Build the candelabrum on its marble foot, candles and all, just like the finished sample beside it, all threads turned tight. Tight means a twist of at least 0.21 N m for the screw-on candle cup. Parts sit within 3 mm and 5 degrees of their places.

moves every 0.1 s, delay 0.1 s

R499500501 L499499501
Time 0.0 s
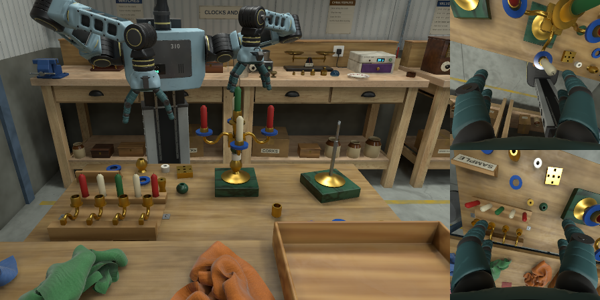C525 R448573471500600500596500528112t519434631i519566631m481566631r481434631e378503499 L525562519500600500404500472112t519566631i519434631m481434631r481566631e566519582

L500499499499500500500
L503498490494501499500
R499499501 L509496473487502498500
L518491453477505497500e500500500
L529482434467508493500e500500502
L542468419458511487500e500499504
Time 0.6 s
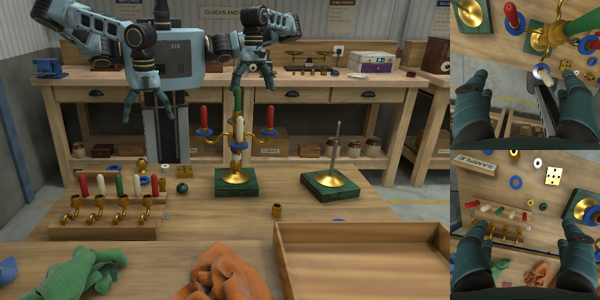C525 R448573471500600500596500528112t519434631i519566631m481566631r481434631e378503499 L528561510501599487403498474112t519566631i519434631m481434631r481566631e566519582

L555449410451515477500e501501504
L566428410447519466500e501502504
L572407418445522453500e502504506
L572391435447523441500e502504507
L563383455452522428500e502504507
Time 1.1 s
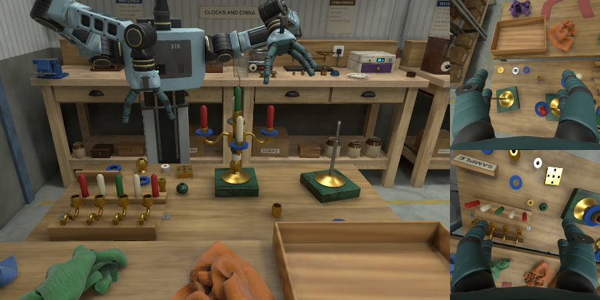C525 R448573471500600500596500528112t519434631i519566631m481566631r481434631e378503499 L556532468523555420405531495112t519566631i519434631m481434631r481566631e566519583

L548386476460519418500e502504506
L530401493468516412500e502505505
L513424504477513409500e502505505
L502451509486510410500
L496477511493507415500
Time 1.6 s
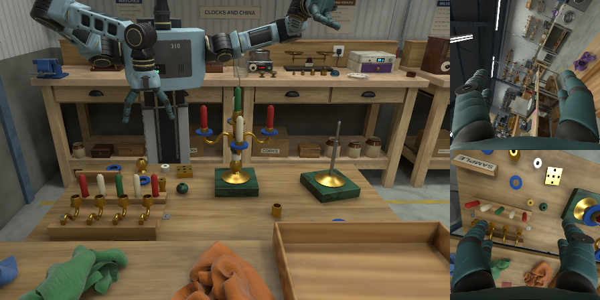C525 R448573471500600500596500528112t519434631i519566631m481566631r481434631e378503499 L573487459514479403494597478112t519566631i519434631m481434631r481566631e567520586

L496499510499506423500
L499514509503504433500e501504501
L502522508506503445500e501504500
L504524507507502458500e500501501
L503519505506502472500
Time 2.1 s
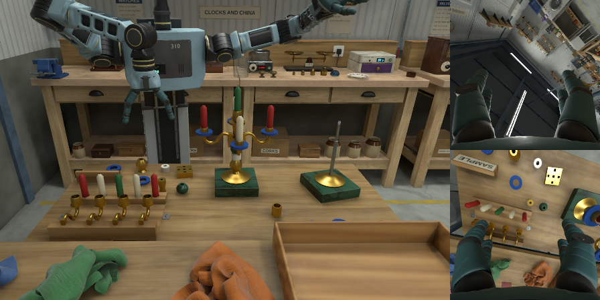C525 R448573471500600500596500528112t519434631i519566631m481566631r481434631e378503499 L572490462482484403581554476112t519566631i519434631m481434631r481566631e567522588

L501510504504501485500
L499504502
L498500501501500498500
hold
hold
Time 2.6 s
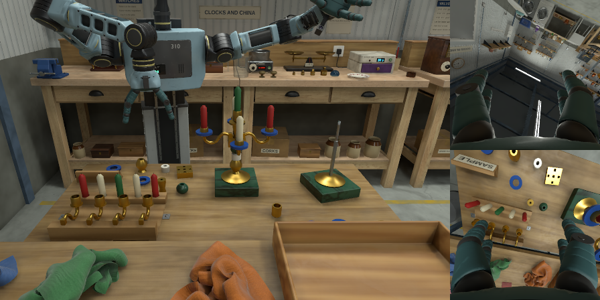C525 R448573471500600500596500528112t519434631i519566631m481566631r481434631e377503499 L573494463479492403589539477112t519566631i519434631m481434631r481566631e567521588

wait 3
L497498502
L497497503
hold
hold
L498499501
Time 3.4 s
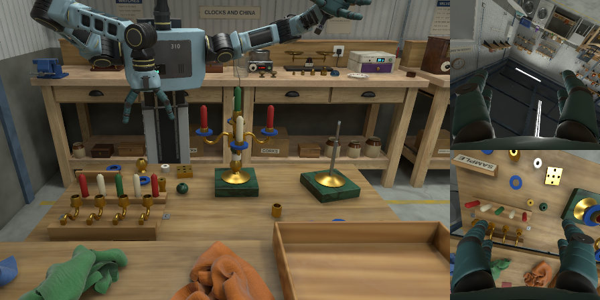C525 R448573471500600500596500528112t519434631i519566631m481566631r481434631e378503499 L573494464479492403589539477112t519566631i519434631m481434631r481566631e567521588

hold
hold
L497502501500501498500
L492510499502502489500
L486527496506506474500
L479549495510512456500
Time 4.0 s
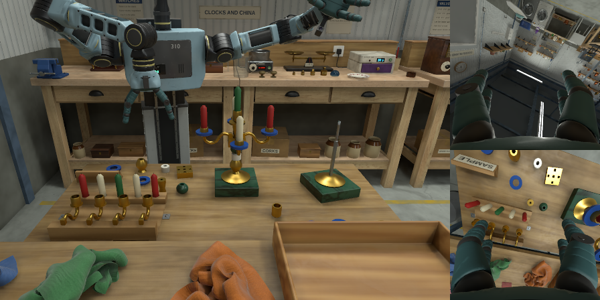C525 R448573471500600500596500528112t519434631i519566631m481566631r481434631e378503499 L572496463477495403592533476112t519566631i519434631m481434631r481566631e567521588

L477572498515519439500
L480594505519528427500e498500482
L489608517523538420500e498501478
L502614531527547420500e497501476
L516608545531554426500e496501475
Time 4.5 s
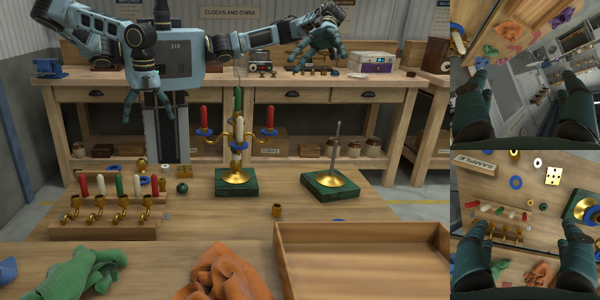C525 R448573471500600500596500528112t519434631i519566631m481566631r481434631e378503499 L565539467466559427557451434112t519566631i519434631m481434631r481566631e566522581

L527593555535557436500e496504473
L532572559537554449500e496505475
L532551556536547462500e495502479
L527532546531536473500e496503481
L518517532523525483500
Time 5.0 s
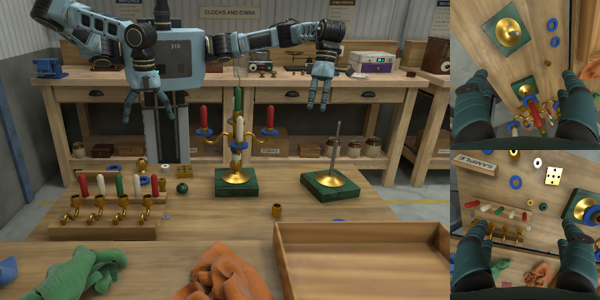C525 R448573471500600500596500528112t519434631i519566631m481566631r481434631e378503499 L577571489491598483465481408112t519566631i519434631m481434631r481566631e565523574

L509507518513513492500
hold
hold
hold
L498499500500500499500
hold
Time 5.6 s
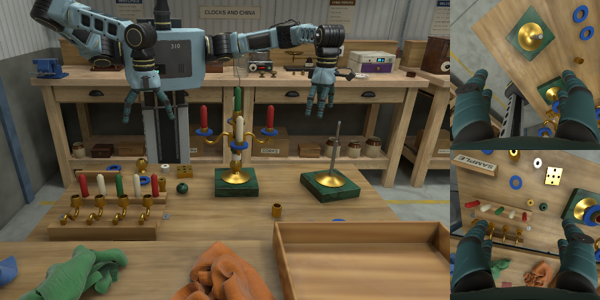C525 R448573471500600500596500528112t519434631i519566631m481566631r481434631e378503499 L581574496499600500450500414112t519566631i519434631m481434631r481566631e565524571

R496500501t500508500i500492500m500492500r500508500 L500497501
R487502501500498500500t500512500i500488500m500488500r500512500 L504490501
R473505502501496500500t500511500i500489500m500489500r500511500 L509481500
R454509504502494501500t500511499i500489499m500489499r500510499 L514470500
R439513506504492501500t500511500i500489500m500489500r500511500 L516464499
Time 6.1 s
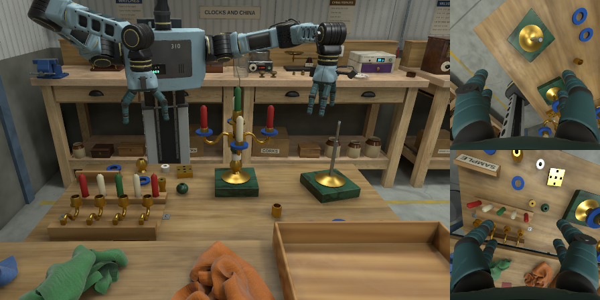C525 R444574471500600500596500529095t519445631i519556632m481556632r481444632e374504500 L583571496500600500449500414112t519566631i519434631m481434631r481566631e564523570

R429515508504491501500t500511500i500489500m500489500r500511500 L514467500
R425516510505490502500t500512500i500488500m500488500r500512500e439528518 L510475500
R424517512505490503500t500512500i500489500m500489500r500511500e440537521 L506486501
R424518513505490503500t500511500i500489500m500489500r500511500e443542526
R424519515505491504500t500505500i500495500m500495500r500510500e447545532
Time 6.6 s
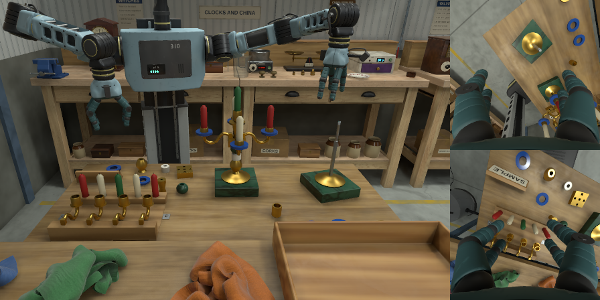C525 R412581475498600507590499543059t519464631i519539631m481539631r481461631e343517509 L589559495500600500449500414112t519566631i519434631m481434631r481566631e562519566

R424519517505491504500t500503500i500495500m500495500r500505500e454543537
R424520519506492505500t500502500i500498500m500498500
R425520520506492505500t500509499i500487498m500487498r500511498 L499499501
R427521521506492505500t500502499i500497499m500497499r500503499
R427521522506492505500t500499500i500499500m500499500r500500499
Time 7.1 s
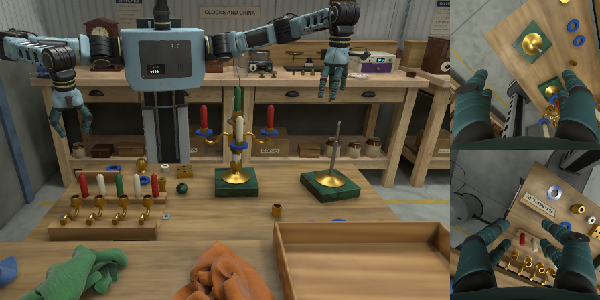C525 R379589482493599513584499555041t519472631i519529631m481529631r481471631e325536528 L589559495500600500449500414112t519566631i519434631m481434631r481566631e561519566

R428521523506493505500r500496501e483531548
R427521525506494506500e488522548
R427520526506494506500e491513548
R427518527505494506500e494504546
R427516527505494506500e496496543
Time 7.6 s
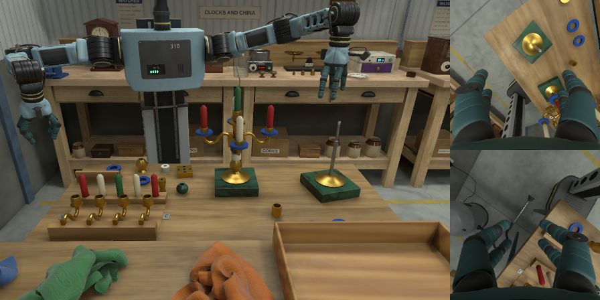C525 R350598491486597520578499562045t519469631i519531631m481531631r481469631e320546546 L589559495500600500450500414112t519566631i519434631m481434631r481566631e561519565

R426514527505495506500e498491539
R426512528505495506500e500488532
R426508528505496506500e501488529
R426504529505496506500e502490526
R427499529504496505500e503493524
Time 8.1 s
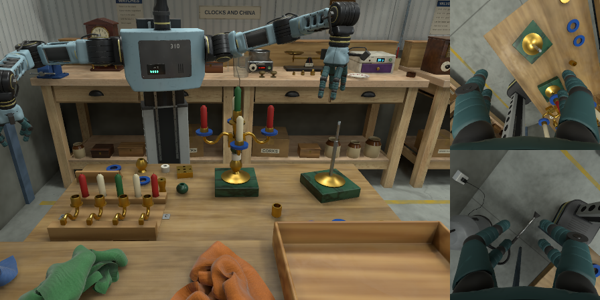C525 R318604502478594525573499568045t519469631i519531631m481531631r481468631e319543563 L589559495500600500449500414112t519566631i519434631m481434631r481566631e561519565

R430493528503497505500e503494520
R437489525502498504500e503496516
R451488520502499503500
R466490514
R482494508
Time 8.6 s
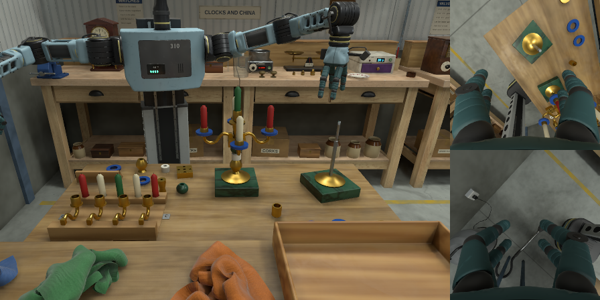C525 R288601514472592529571499571045t519469631i519531631m481531631r481468631e320540572 L589559495500600500449500414112t519566631i519434631m481434631r481566631e561519565

hold
hold
R500499501500500501500
R500499501
hold
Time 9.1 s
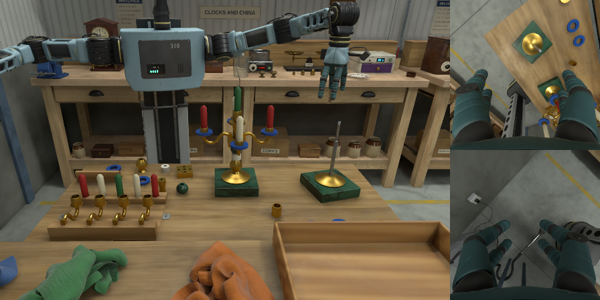C525 R285600515471591529571500571045t519469631i519531631m481531631r481468631e320540572 L589559495500600500449500414112t519566631i519434631m481434631r481566631e561519565

hold
R500499501 L501500501
L502501501
hold
hold
hold
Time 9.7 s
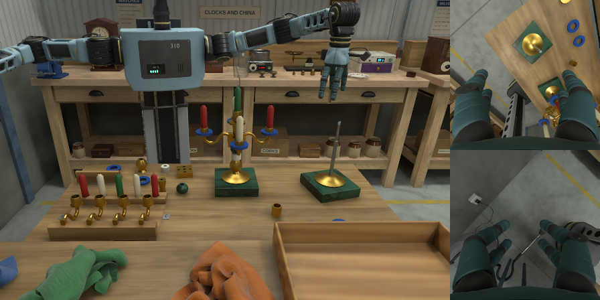C525 R285600515471591529571500571045t519469631i519531631m481531631r481468631e320540572 L589559495500600500449500414112t519566631i519434631m481434631r481566631e561519565

hold
B500505502
B500512506
R502498502 B500522511
B500531515
B500540519
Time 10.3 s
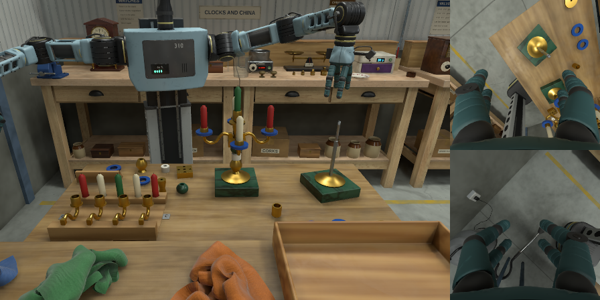C525 R295601513470591528569500573045t519469631i519531631m481531631r481468631e329540572 L599559502501600500452500412112t519566631i519434631m481434631r481566631e570519571

B500547523
B499553527
B499558529
B499563531
B499567533
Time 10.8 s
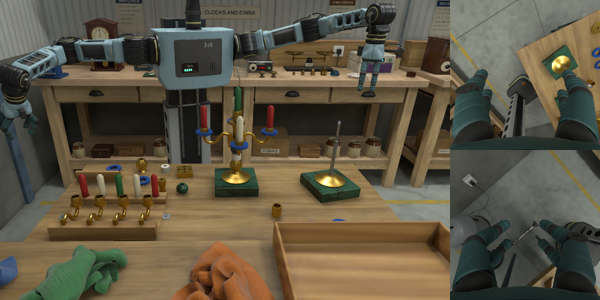C525 R326600509468591526562500578045t519469631i519531631m481531631r481468631e351540570 L631559524500600500460500408112t519566631i519434631m481434631r481566631e592519588

B499569534
B499570535
B498570535
B498569534
B499566533
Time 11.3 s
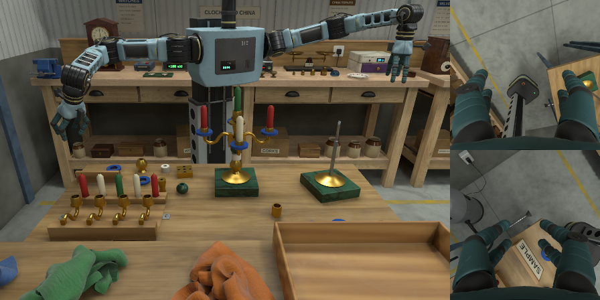C525 R373600507465591521552500586045t519469631i519531631m481531631r481468631e389540571 L673559561500600500472500404112t519566631i519434631m481434631r481566631e626519619

B500563531
B499558528
L499499500 B499551525
B500544522
B500537519
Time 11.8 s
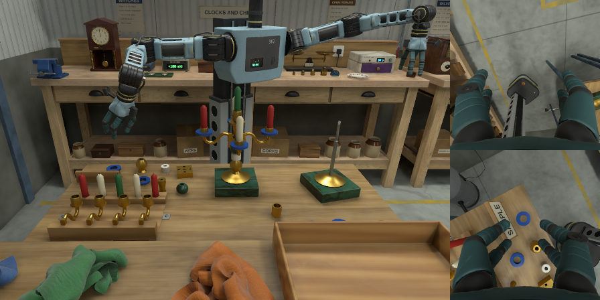C525 R414600511462591517542500591045t519469631i519531631m481531631r481468631e427540577 L707559599500600500483500401112t519566631i519434631m481434631r481566631e655519654

B500529514
B500520510
B500510505
hold
hold
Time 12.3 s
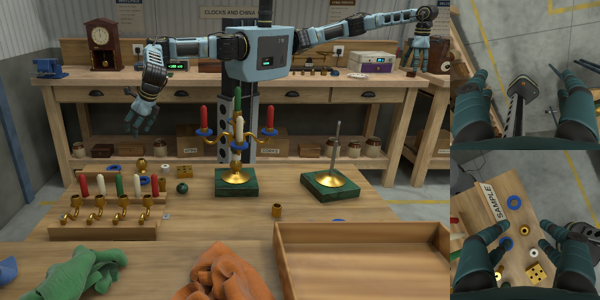C525 R426600513462591516539500592045t519469631i519531631m481531631r481468631e436540579 L715559610500600500486500401112t519566631i519434631m481434631r481566631e662519664

hold
hold
hold
R502503502501494504500
R502510501502487508500
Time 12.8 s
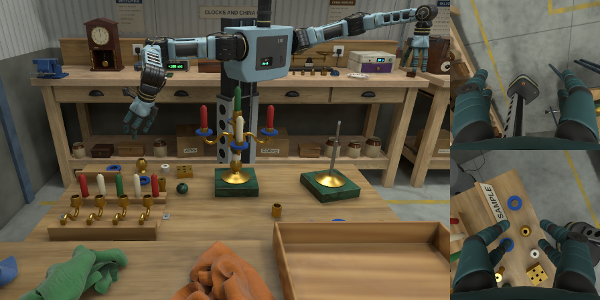C525 R425600513461591516537500593045t519469631i519531631m481531631r481468631e436540579 L714559609500600500486500401112t519566631i519434631m481434631r481566631e662519663

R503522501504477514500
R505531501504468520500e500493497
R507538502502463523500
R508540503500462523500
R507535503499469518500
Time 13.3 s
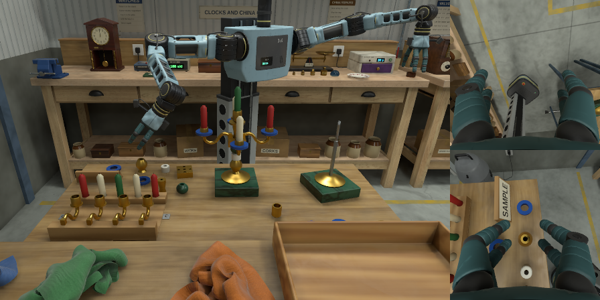C525 R426612512436577499498500600045t519469631i519531631m481531631r481468631e436537578 L714559609500600500486500401112t519566631i519434631m481434631r481566631e662519663

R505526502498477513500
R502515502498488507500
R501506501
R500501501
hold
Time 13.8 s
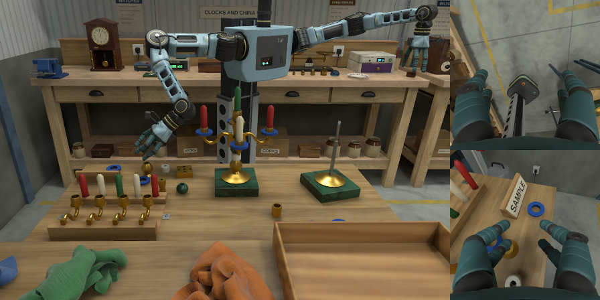C525 R428620512427566479473500596045t519469631i519531631m481531631r481468631e437535574 L714559609500600500486500401112t519566631i519434631m481434631r481566631e662519663

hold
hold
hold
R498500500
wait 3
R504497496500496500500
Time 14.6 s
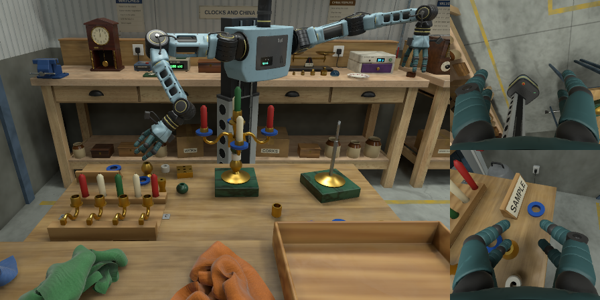C525 R428620512428566479473500596045t519469631i519531631m481531631r481468631e437535574 L714559609500600500486500401112t519566631i519434631m481434631r481566631e662519663

R509495491500492500500
R513494487500488500500e500501501
R514496486500487500500
R513501487500489500500
R511505490500493500500
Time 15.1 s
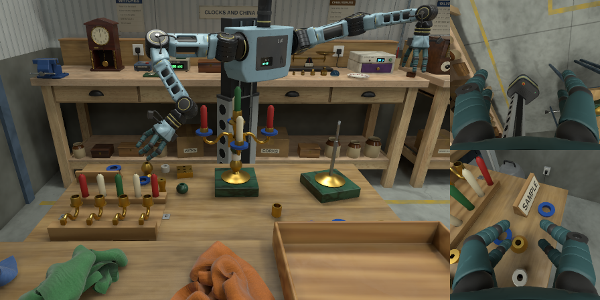C525 R432619507431566470460500592045t519469631i519531631m481531631r481468631e437535574 L714559609500600500486500401112t519566631i519434631m481434631r481566631e662519663

R507506494
hold
R501501500
hold
hold
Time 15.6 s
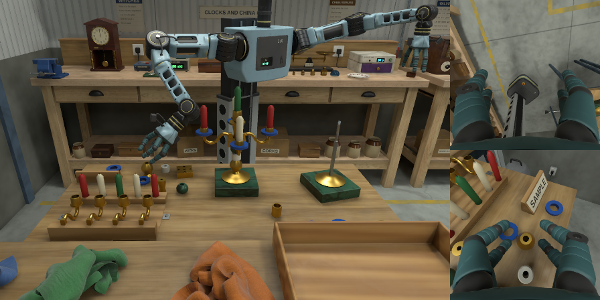C525 R435621505432566467456500590045t519469631i519531631m481531631r481468631e438535571 L714559609500600500486500401112t519566631i519434631m481434631r481566631e662519663

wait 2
R499508500
R499516500
R499526500e509502475
R500530501e511502471
R500527501e511502473
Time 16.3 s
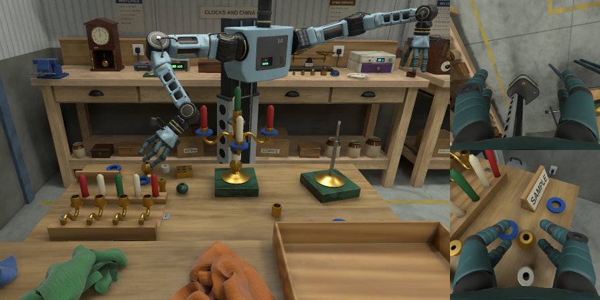C525 R435627505432566467456500590045t519469631i519531631m481531631r481468631e440536564 L714559609500600500486500401112t519566631i519434631m481434631r481566631e662519663

R500519501e509503481
R500510501
hold
hold
Rt500506500i500494500m500494500r500507500
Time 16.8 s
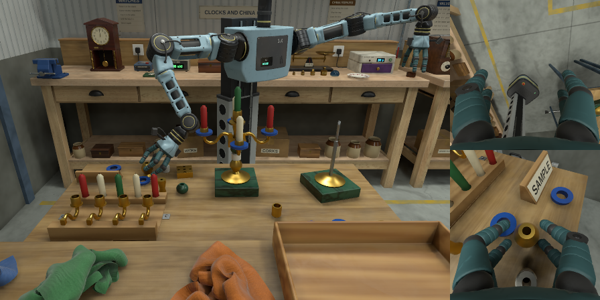C525 R435633505432566467456500590045t519469631i519531631m481531631r481468631e442537559 L714559609500600500486500401112t519566631i519434631m481434631r481566631e662519663

Rt500512500i500488500m500488500r500513500
Rt500512500i500488500m500488500r500513500
Rt500506500i500494500m500494500r500506500
Rt500507498i500488496m500488496r500512496
Rt500515493i500475488m500474488r500525488
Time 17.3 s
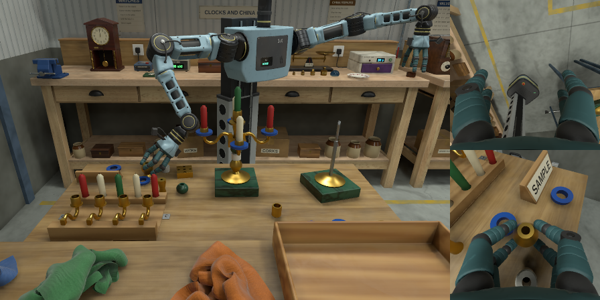C525 R435633505432566467456500590024t519481631i519521631m481521631r481480632e442537559 L714559609500600500486500401112t519566631i519434631m481434631r481566631e662519663

Rt500524487i500464478m500463478r500536478
Rt500522489i500466481m500465480
Ri500467481m500466480
Ri500466480m500465479r500534479
Ri500466479r500535478
Rt499521490i500465479m500464478r500536478
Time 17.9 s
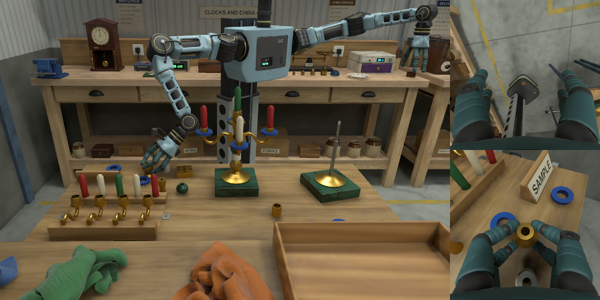C525 R435634505432566467456500590016t519485629i519517630m481517630r481483630e442537559 L714559609500600500486500401112t519566631i519434631m481434631r481566631e662519663

Rt499521489i500464478m500464477r500536477
Rt499522488i500464477m500463476r500537476
Ri500463476r500538475
Rt499523488m500462475
R500498502
R501498502
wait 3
R500494501
R500487501
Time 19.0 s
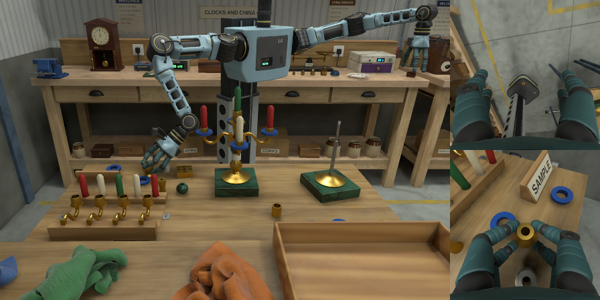C525 R435633505432566467456500590016t519485629i519517630m481517630r481483630e442537559 L714559609500600500486500401112t519566631i519434631m481434631r481566631e662519663

R501472501
R501457500
R504440498
R507429495499498501500e490484537
R511424490500497501500e493488532
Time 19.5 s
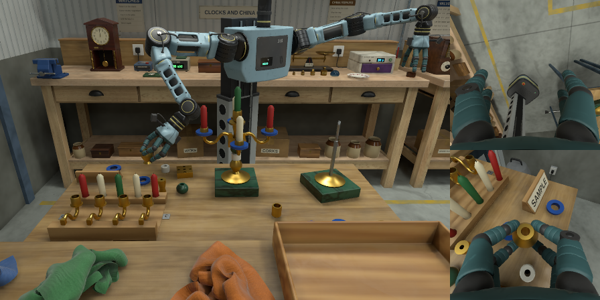C525 R436617504433566467456500590016t519485629i519517630m481517630r481483630e439532568 L714559609500600500486500401112t519566631i519434631m481434631r481566631e662519663

R515423485500496501500e495492524
R521426480500496500500e499497509
R527430475499495500500e501501496
R534436471500493500500e503505483
R539441466500491500500e507508470
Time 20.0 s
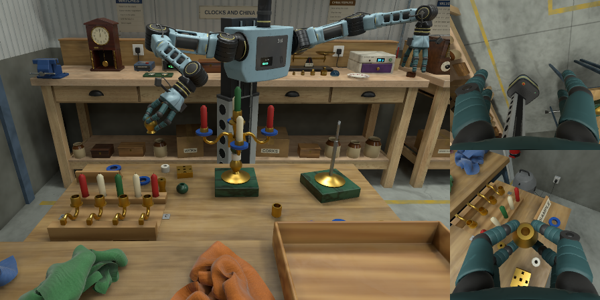C525 R445585496435566463450500587016t519485629i519517630m481517630r481483630e437528577 L714559609500600500486500401112t519566631i519434631m481434631r481566631e662519663

R544447463500490500500e512509459
R549453461499490500500e516510453
R553460460499489500500e521512449
R557466460499488500500t499522489i501462475m501461474r501538474
R560471461500487500500
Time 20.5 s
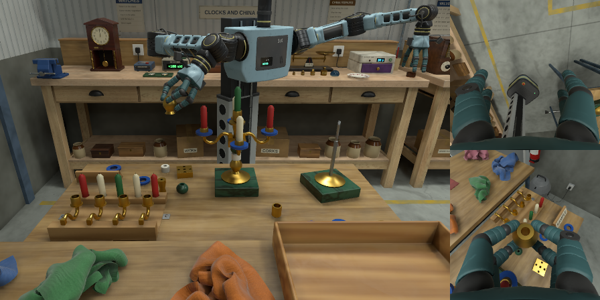C525 R466564479441567454438500578016t519485629i519517630m481517630r481483630e442532560 L714559609500600500486500401112t519566631i519434631m481434631r481566631e662519663

R563475463500486500500
R566479466500485500500
R569481470499484500500
R571483475499484500500
R573485480499484500500
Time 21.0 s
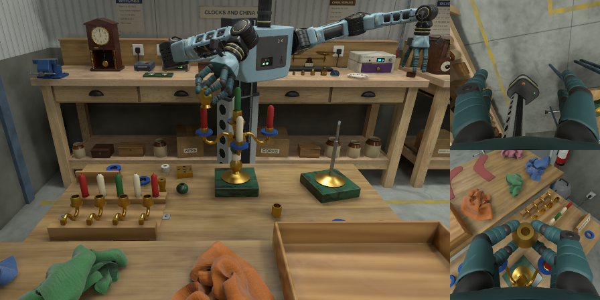C525 R495554463453567443423499563016t519485629i519517630m481517630r481483630e458538538 L714559609500600500486500401112t519566631i519434631m481434631r481566631e662519664

R575488487499484500500e546502471
R577491493499484500500
R577495501499484500500
R577500506500485499500e545496483
R577505512500487499500e544491487 Le500499497
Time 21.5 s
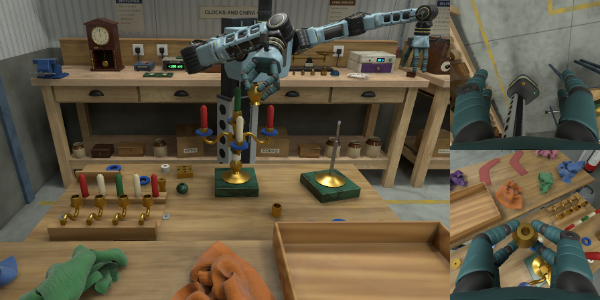C525 R528551458467567434410499544016t519485629i519517630m481517630r481483630e479540526 L714559609500600500486500401112t519566631i519434631m481434631r481566631e662519664

R576509515500489499500e546488490
R574513519499491500500e546488493
R573516521499492500500e550493495
R572519523500493500500e551492499
R570522524500494499500e553495502
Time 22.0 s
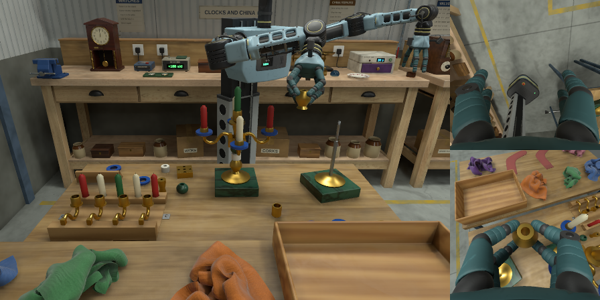C525 R562556465477567430405498530016t519485629i519517630m481517630r481483630e499536522 L715559609500600500486500401112t519566631i519434631m481434631r481566631e662519664

R566524524500496499500i501462475m501461474r501538474e554500506
R560523522500497499500i501462475m501461474r501538474e552505509
R547520518i501462475m501461474r501538474
R534515513500498500500i501462475m501461473r501538474
R518508508i501462475m501461473r501538474
